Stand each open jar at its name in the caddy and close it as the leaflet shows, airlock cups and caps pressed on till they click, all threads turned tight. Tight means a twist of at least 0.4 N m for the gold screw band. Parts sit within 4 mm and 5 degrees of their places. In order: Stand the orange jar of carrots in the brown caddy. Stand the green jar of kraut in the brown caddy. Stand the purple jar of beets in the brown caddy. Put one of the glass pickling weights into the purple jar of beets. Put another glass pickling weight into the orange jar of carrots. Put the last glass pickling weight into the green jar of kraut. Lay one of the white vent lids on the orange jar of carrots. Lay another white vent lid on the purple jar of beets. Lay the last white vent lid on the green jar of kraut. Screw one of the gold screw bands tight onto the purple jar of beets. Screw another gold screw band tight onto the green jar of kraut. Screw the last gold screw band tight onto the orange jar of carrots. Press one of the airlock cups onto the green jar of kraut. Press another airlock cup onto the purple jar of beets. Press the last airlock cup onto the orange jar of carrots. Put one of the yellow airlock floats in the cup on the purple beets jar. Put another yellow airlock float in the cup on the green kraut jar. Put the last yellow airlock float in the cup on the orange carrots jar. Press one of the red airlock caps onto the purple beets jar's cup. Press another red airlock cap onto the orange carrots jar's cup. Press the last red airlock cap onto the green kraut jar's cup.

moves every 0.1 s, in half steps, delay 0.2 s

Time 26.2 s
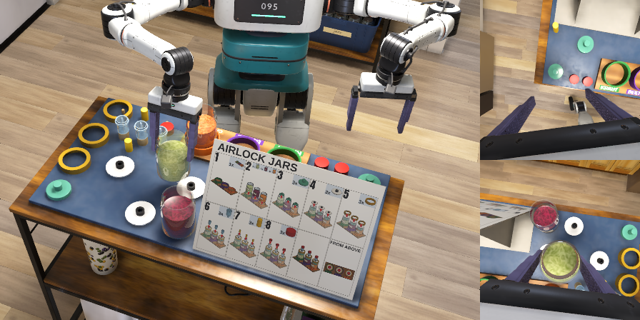C546 R469788528493598480406500534090e428736599 L602782550500600500400500503128e648731607

R601488527
R600488529
R600490529
R601492527
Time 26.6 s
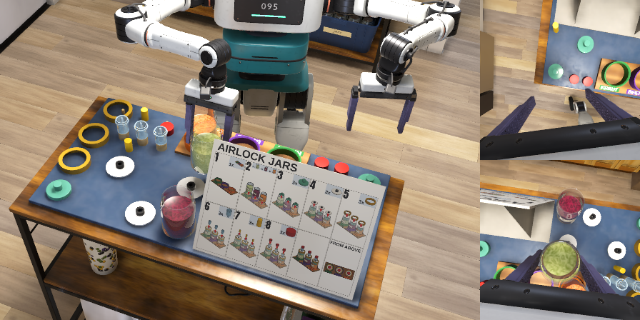C546 R494786535493598481406500534090e441733592 L602782550500600500400500503128e648731607

R601494527
R600496529
R600500529
R599502526
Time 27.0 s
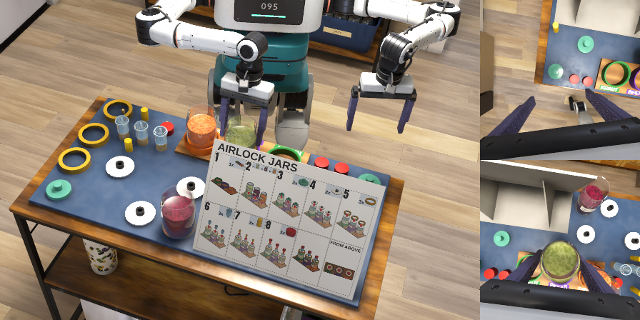C546 R517785541493598481406500534090e457732587 L602782550500600500400500503128e648731607

R591508526
R577512523
R550518515
R523518506
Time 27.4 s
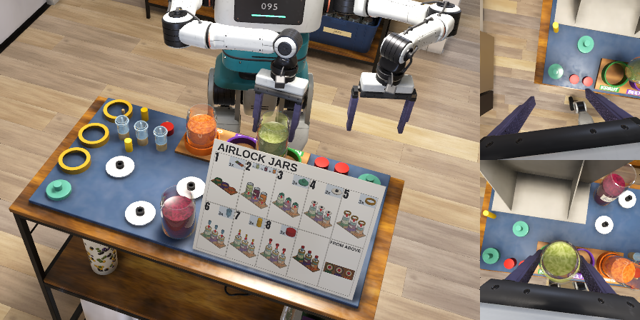C546 R538787547493598481406500534090e474732586 L602782550500600500400500503128e648731607

R506512502
R502504501
hold
hold
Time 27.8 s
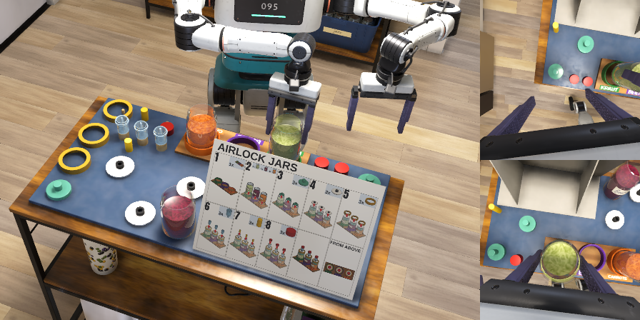C546 R542791549493598481406500534090e476734586 L602782550500600500400500503128e648731607

hold
R499502502
R499510504
R499520504499500502500
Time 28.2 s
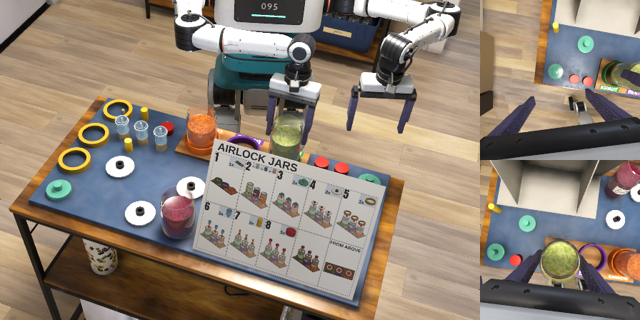C546 R543792549494598481406500534090e476734586 L602782550500600500400500503128e648731608

R499524504
R499524502
R500522500
R499524502
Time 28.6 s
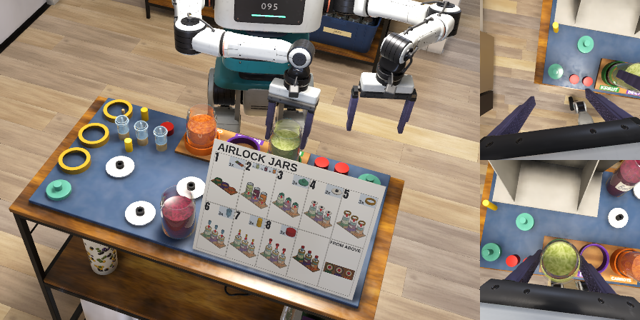C546 R542797549493598480406500534090e476736586 L602782550500600500400500503128e648731608

R499524502
R500514500
R500504500
hold
